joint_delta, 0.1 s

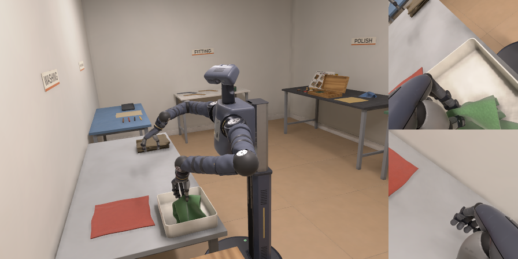R joints 82 66 -83 126 55 -73 64, 500 -247 223, 0 0 -100, 100 1 0, 65, tips 15 7 124, 21 87 125, 4 87 125, -13 87 121, -28 90 109. L joints 74 82 -91 129 96 -55 -40, 345 255 137, -2 14 -99, -14 98 14, 5, tips 17 -30 125, 21 -50 125, 7 -50 126, -13 -47 121, -28 -49 109. Torso joints 730. Base. Camera 421 1456 835, -11 -95 -29, -99 14 -8

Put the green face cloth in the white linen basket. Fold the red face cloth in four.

R500500500500501500499500 L492466480498459524537495t502463484i497519490m498511493r500500500l500500500 B500500500
